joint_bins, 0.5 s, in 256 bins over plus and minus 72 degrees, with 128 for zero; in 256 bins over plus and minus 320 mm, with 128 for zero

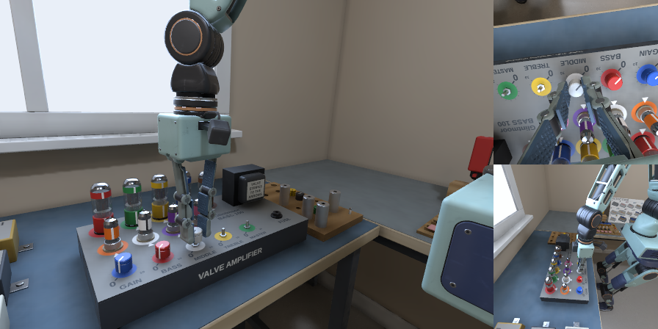R joints -18 34 13 118 -14 29 32, 401 209 92, 0 1 -100, -16 99 1, 21. Torso joints 388. Base. Camera 51 382 297, 76 -60 -24, -61 -79 5

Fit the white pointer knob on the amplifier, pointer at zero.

127 131 127 128 127 125 129 17 128 128 128 128
